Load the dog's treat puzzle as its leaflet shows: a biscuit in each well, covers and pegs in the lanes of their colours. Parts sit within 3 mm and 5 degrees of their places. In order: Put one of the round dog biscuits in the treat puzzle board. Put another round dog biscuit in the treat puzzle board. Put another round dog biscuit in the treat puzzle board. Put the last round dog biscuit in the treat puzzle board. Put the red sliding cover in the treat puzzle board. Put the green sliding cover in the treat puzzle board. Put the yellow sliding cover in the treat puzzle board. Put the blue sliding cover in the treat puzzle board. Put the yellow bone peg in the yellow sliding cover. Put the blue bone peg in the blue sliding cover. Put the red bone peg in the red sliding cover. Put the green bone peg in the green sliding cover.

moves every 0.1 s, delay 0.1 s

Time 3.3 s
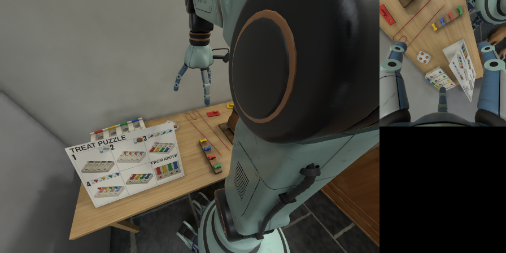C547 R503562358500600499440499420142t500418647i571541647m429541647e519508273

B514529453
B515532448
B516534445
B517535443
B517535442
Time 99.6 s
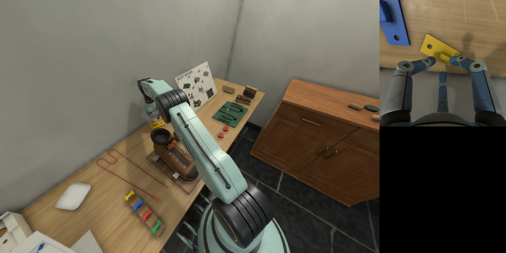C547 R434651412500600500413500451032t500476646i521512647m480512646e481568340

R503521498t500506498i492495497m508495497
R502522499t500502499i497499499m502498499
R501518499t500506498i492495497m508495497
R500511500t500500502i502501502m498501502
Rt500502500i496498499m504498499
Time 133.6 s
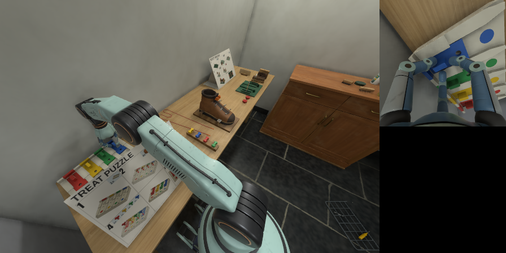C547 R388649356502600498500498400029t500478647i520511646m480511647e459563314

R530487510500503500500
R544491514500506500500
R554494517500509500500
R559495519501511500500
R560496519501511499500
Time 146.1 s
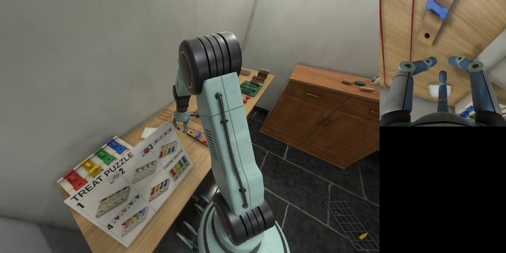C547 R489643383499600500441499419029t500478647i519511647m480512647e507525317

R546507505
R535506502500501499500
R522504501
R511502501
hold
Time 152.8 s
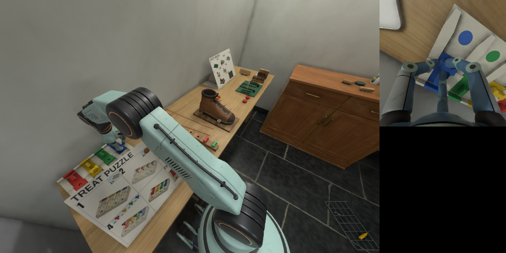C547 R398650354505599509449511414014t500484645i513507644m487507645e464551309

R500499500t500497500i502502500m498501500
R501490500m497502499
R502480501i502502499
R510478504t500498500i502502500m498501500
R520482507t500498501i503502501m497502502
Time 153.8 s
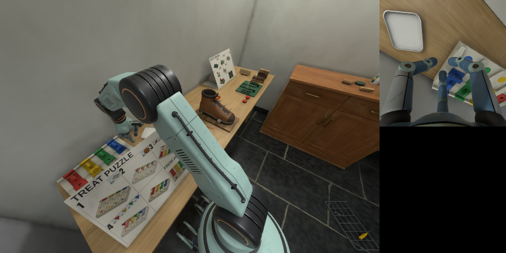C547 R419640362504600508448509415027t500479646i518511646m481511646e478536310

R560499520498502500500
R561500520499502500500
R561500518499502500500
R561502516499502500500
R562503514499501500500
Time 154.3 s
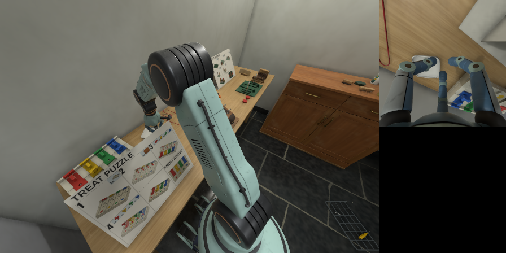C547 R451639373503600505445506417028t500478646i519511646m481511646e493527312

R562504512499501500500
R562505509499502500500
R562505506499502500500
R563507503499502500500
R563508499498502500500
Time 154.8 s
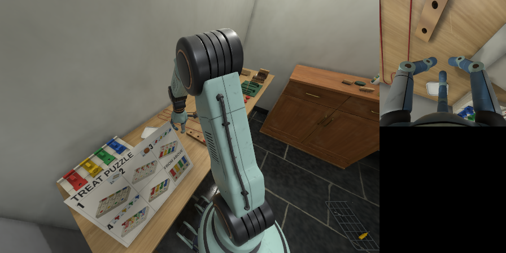C547 R486641380501600503442503418028t500478646i519511646m481511646e506523313

R562508496
R556508493499501499500
R548508491
R536506492500501499500
R524504495
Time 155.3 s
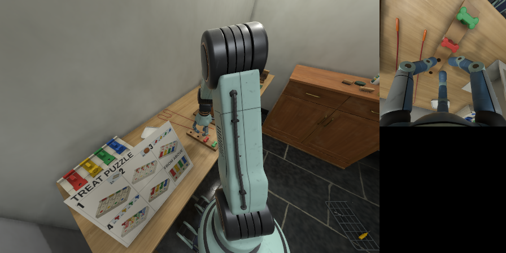C547 R517646377500600500440500420028t500478646i519511646m481511646e516521315

R511502497
R503501499
hold
hold
R501510499t500502499i498499499m502499499
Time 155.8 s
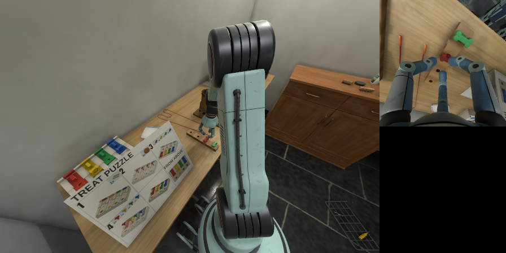C547 R524647376500600500440500420028t500478646i519511646m481511646e518521315

R501520498499500500500t500505498i494497497m507496497
R501521499t500502499i498499499m502499499
R500516500t500504499i495497498m506497498
R500509500t500507497i492495496m508495496
R500503500t500508497i490494495m510494495
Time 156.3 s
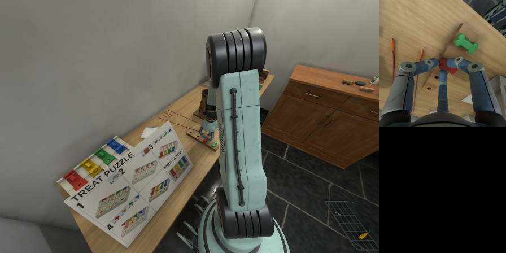C547 R524655375500600499440500420020t500481645i515509644m485509645e518524320

Rt500507497i491495496
Rt500504499i494497498m506497498
Ri494497498
Rt500505498i493496497m508496497
Ri492496496m508496496
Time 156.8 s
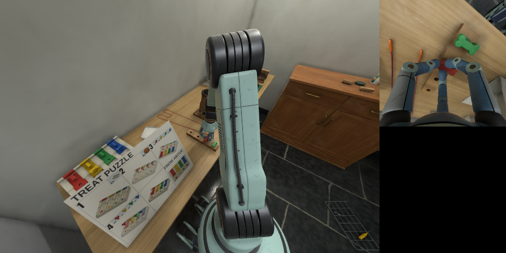C547 R524656375500600500440500420012t500485644i512506644m488507644e518524321

hold
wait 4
R500490500
R498479501
R491477503
R480481507
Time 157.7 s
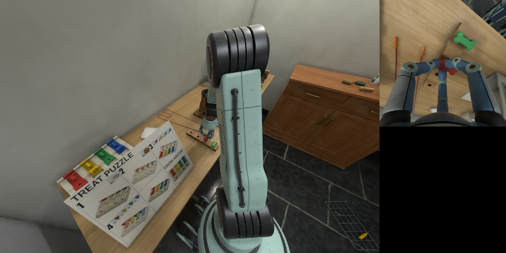C547 R523650376500600500440500420012t500485644i512506644m488506644e518522318

R465487512500499501500m508497496
R453490515
R444491514
R439491511500499500500
R438491506
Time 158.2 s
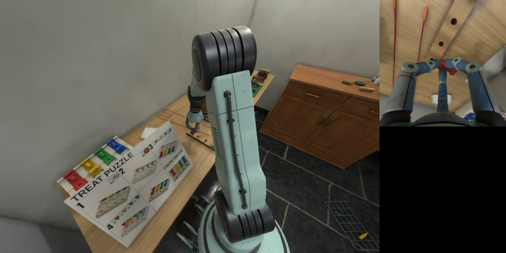C547 R500643382500600500441500419012t500485644i512506644m488507644e512523316

R439490501500499501500
R440490495500498502500
R440490490
R441491485500499501500
R442491480499499501500
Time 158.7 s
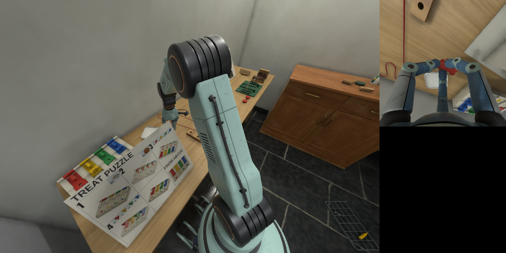C547 R466638380500600500443500418012t500485644i512506644m488507644e501526315

R443491474499498501500
R445492470i491497496
R448494467500499501500
R450495464
R452497462499498501500
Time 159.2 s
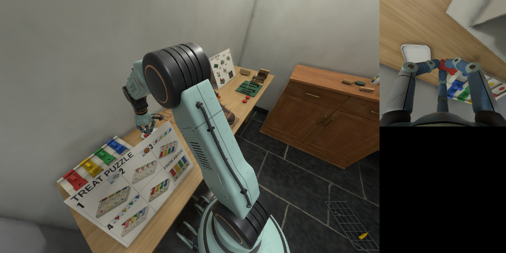C547 R436634364500600500445500417012t500485644i512506644m488507644e490527309

R451498460
R453499459
R454500458500499500500
R455502458500498500500
R455504458499498501500
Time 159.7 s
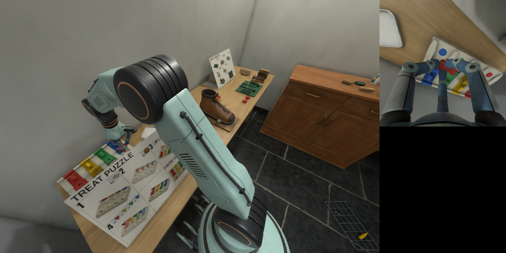C547 R410633341501600500447501415012t500485644i512507644m488507644e480531302

R455506458
R455508458499499501500
R454510459
R454511462500499501500
R457512466500499501500
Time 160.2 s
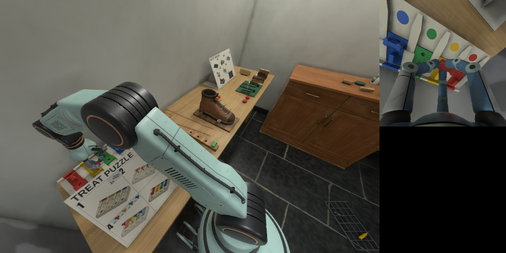C547 R386637317500600500449500414012t500485644i512507644m488507644e465540295

R462513471
R471511480
R481507487
R491503494
R497501498500499500500
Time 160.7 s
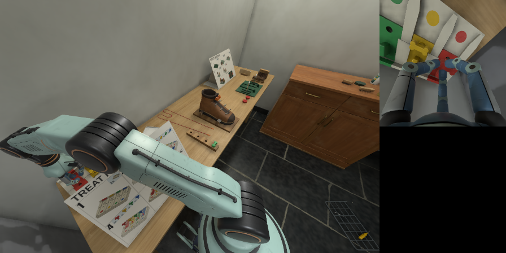C547 R370643305500600500449500414012t500485644i512507644m488507644e453555289

R500500501
hold
Ri491496495
hold
R499501499500500499500
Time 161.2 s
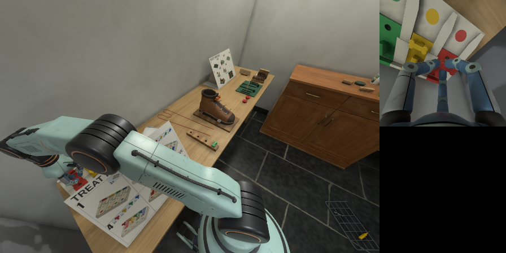C547 R369643305500600500450500413012t500485644i512506644m488507644e452556289

R498504498502501497500
R498507499503501497500
R498508499501500498500
R499508500
R500510500
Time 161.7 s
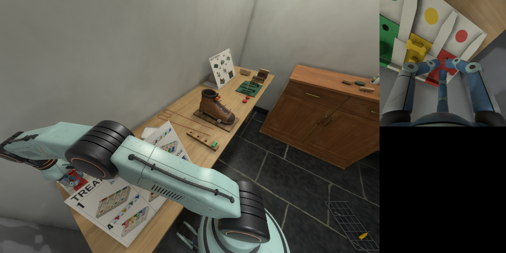C547 R369646305504600502450504414012t500485644i512506644m488507644e450560288

R500512500
R500510500
R500507500
hold
hold
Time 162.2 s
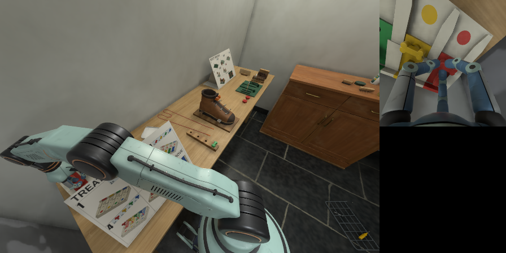C547 R369650305504600502450504414012t500485644i512506644m488507644e449562288

hold
Rt500503499i493497497m506498497
Rt500501500i498499499m502499499
Ri499500500m501500500
Rt500501500i499500500m501500500
hold
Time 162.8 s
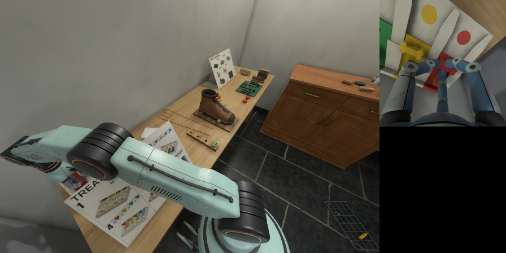C547 R369650305504600502450504414013t500485645i513507644m487507644e449562288

hold
Rt500497499i502501499m498501499
hold
Rt500497499m498501499
Rt500499500m499501500
Rt500498502i502502502m497502502
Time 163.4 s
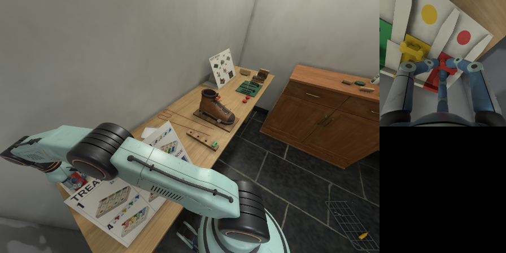C547 R369650305504600502450504414018t500482644i515508644m485508644e449562288

Rt500497502i503502502m496502502
Rt500497502i504503502m496502502
Rt500498501
Rm498501501
R500494500t500499500i501501501m498502501
R501484501
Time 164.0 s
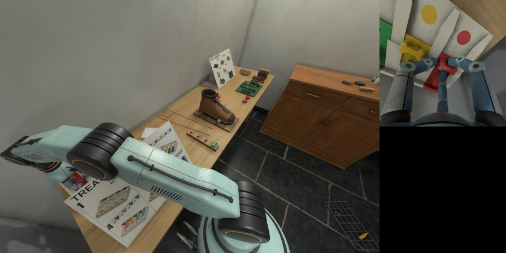C547 R369650305504600502450504414026t500479646i518511646m482510645e449562288

R504476505m499501501
R511474513500501500500
R520475524500503500500
R530477535500506500500
R536477541500508500500
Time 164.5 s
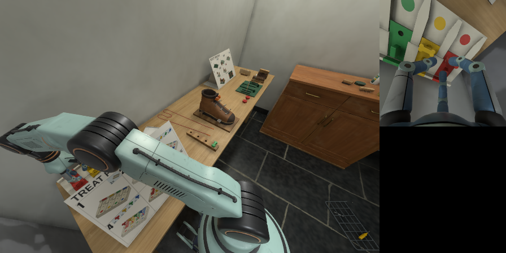C547 R373639311504600502448504415029t500478646i519511647m480512647e454553291

R538478543500510500500
R540479544501511500500
R541480543501512500500
R543480542500512500500
R544482541500511500500
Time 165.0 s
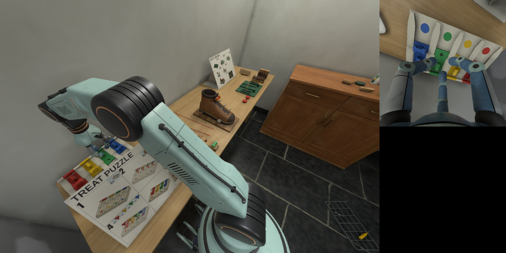C547 R394627334502600502432503426029t500478646i519511647m481512647e470538299

R546484541500512499500
R548485539500512499500
R549488536501511500500
R551490534501511500500
R554492532500512500500
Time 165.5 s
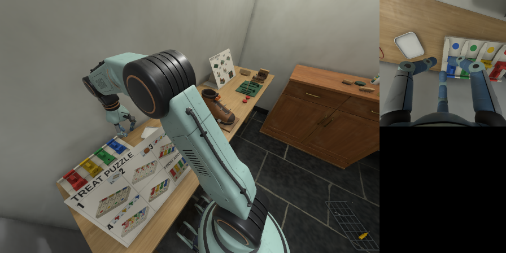C547 R419618356502600502418502443029t500478646i519511647m481512647e485528304

R555495530500512500500
R557499526500512500500
R558502521500511499500
R560505517501512499500
R561509512500512499500
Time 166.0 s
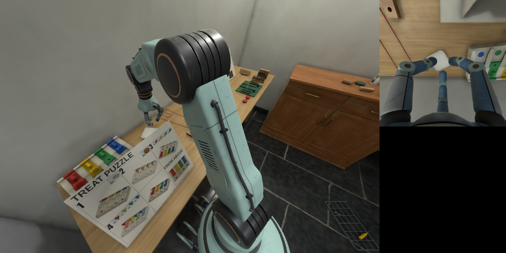C547 R450616372501600501407501463029t500478646i519511647m481512647e499522306

R561512508500511500500
R561515504500511500500
R560518499500512499500
R559520495500512499500
R557522491500512499500
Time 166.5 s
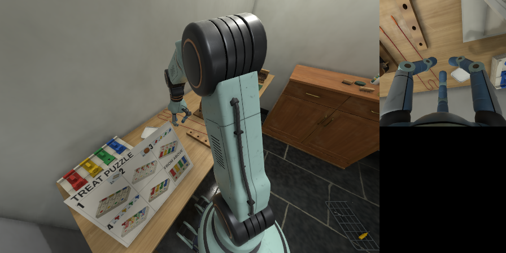C547 R484623376500600500401500484029t500478646i519511647m481512647e509517303

R556524488500511500500
R555526485500511500500
R554528482500511499500
R550527481500509499500
R545526481500506499500
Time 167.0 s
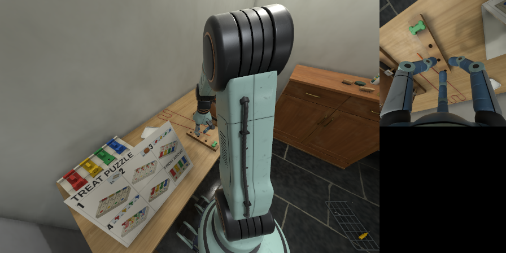C547 R515637369499600500400499506029t500478646i519511647m481512647e516515303

R535521484500504499500
R524515488
R513509493
R505504497
hold
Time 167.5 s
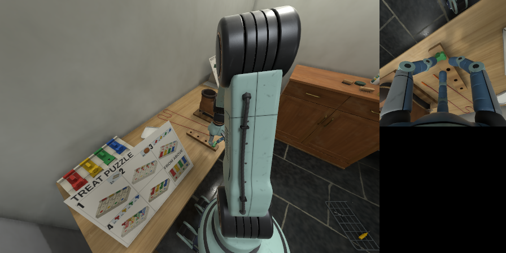C547 R532647362500600500401500512029t500478646i519511647m481512647e521516307

R500500500
hold
R500505500t500501500i498498499m503498499
R501515499t500505498i493496497m508495497
R501520499t500501500i498498499m503498499
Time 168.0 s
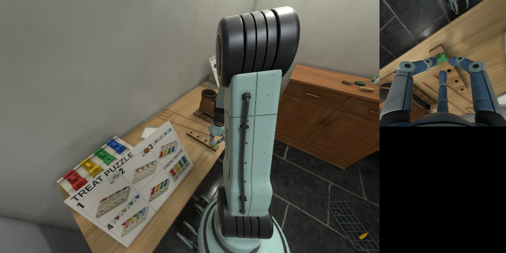C547 R532648362500600500401500512028t500478646i519511646m481511647e521516308

R500518500t500505498i494496497m506496497
R500512500t500499501i501501501m500500501
R500506500t500504499i496498499m505497498
R500501500t500506498i492496497m509495496
Rt500508497i490494496m510494495
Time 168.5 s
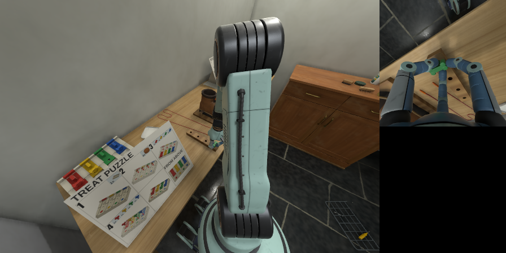C547 R532656361500600500401500512018t500481645i514508645m487508645e521520314

Rt500497502i504503503m494503503
Ri503503502m496502502
Rt500501500i497499499m503499499
Rt500508497i490494495m511494495
Rt500511495i487492493m514493493
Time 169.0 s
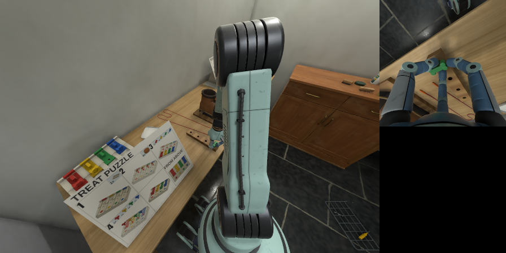C547 R532655361500600500401500512018t500482646i514509646m486508646e521520314

Ri489494494m511494494
hold
hold
hold
R500490500
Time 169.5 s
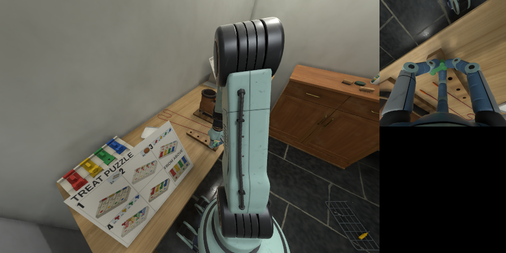C547 R532655361500600500401500512011t500485645i512506645m489506645e521520314

R498478501
R491472506
R482471513
R470470521
R460470526500499500500
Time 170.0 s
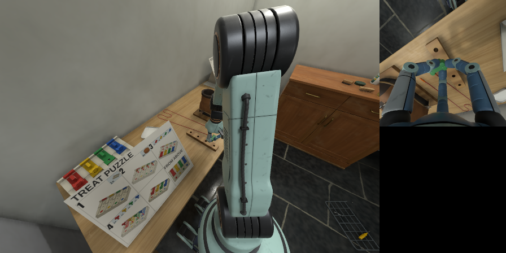C547 R527643365500600500401500512011t500485645i512506645m489506645e519516306

R453470527500498500500
R450471524
R448473518500499501500
R446474513500498501500
R444477507
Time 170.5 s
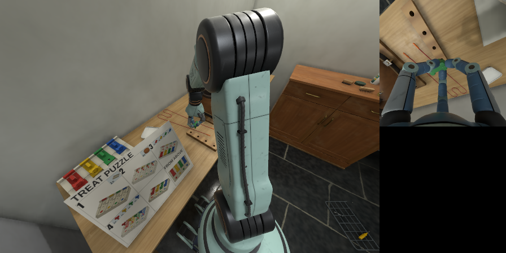C547 R500627377501600500400501510011t500485645i512506645m489506645e513516304

R441480501499499501500
R440484493499498502500
R441488488
R442492482500499501500
R442497477500499501500
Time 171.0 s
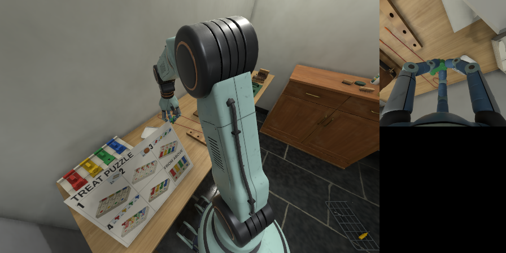C547 R467617374501600500400501507011t500485645i512506645m489506645e506518304

R444502473500498501500t500507497i489496494m511494494
R445505470
R446508469499499501500
R448511469499499501500
R449515468500498501500
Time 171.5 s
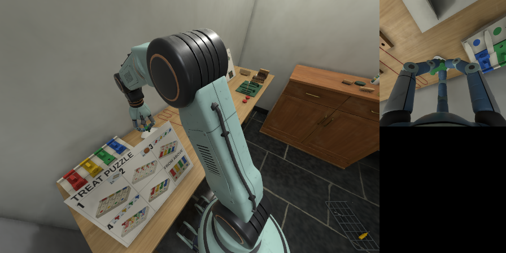C547 R437619358501600500400501505011t500485645i511507645m489506645e496521302

R449518468500498501500
R449520470
R449522471499499501500
R449524474499498501500
R449525477
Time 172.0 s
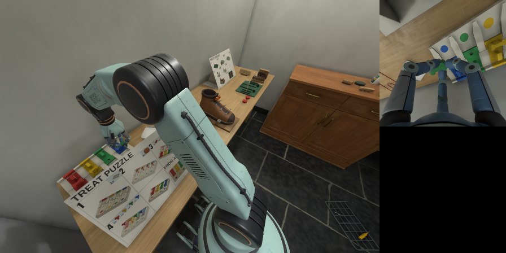C547 R409630341501600500400501502011t500485645i511507645m489506645e480530301

R453525482500499501500
R458524486
R469518492
R480513496
R490506499
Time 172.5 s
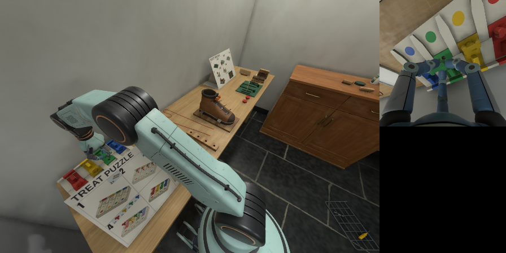C547 R388641333501600500400501501011t500485645i511507645m489506645e463546301

hold
R500500500
Rm512495494
R500501500
R498504500500498500500
